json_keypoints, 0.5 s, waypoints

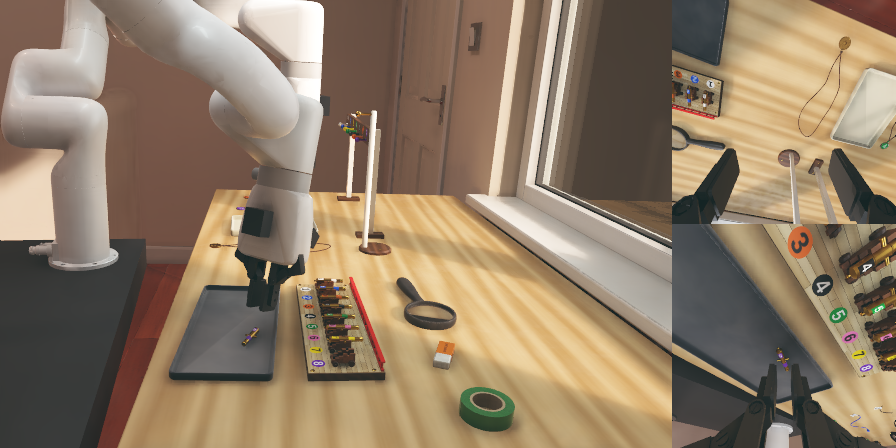R 373 -45 69, -18 -18 -97, 73 -69 -1, 15. L 467 274 211, 0 0 -100, -21 98 0, 89. Camera 293 -813 392, 22 94 -27, 98 -21 5
{"right": {"points": [394.6, -23.3, 185.5, 360.7, -32.4, 69.4, 386.1, -56.6, 69.2]}, "left": {"points": [467.2, 274.3, 331.0, 455.4, 327.5, 211.0, 478.4, 221.0, 211.0]}}

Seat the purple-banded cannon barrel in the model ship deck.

{"right": {"points": [360.8, -51.9, 171.4, 331.0, -71.5, 55.5, 361.8, -88.1, 55.7]}, "left": {"points": [467.1, 274.0, 330.9, 455.5, 327.3, 210.9, 478.5, 220.8, 210.9]}}
